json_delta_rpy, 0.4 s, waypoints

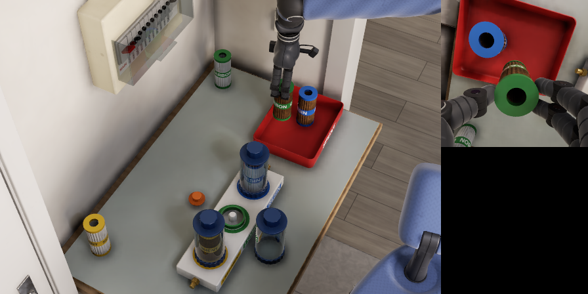R 792 -254 1052, -1 1 -100, -65 76 2, 45, tips 0 -33 176, 15 35 178, -15 33 177. Camera -287 648 2472, 54 -34 -77, -55 -84 -1

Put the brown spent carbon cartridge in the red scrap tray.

{"arm": {"position": {"x": 1.6, "y": 1.1, "z": -45.1}, "grip": 0.19, "thumb": {"thumb_x": 0.0, "thumb_y": 30.7, "thumb_z": -11.0}, "index": {"index_x": 0.0, "index_y": -25.9, "index_z": -8.0}, "middle": {"middle_x": 0.0, "middle_y": -22.9, "middle_z": -7.0}}}
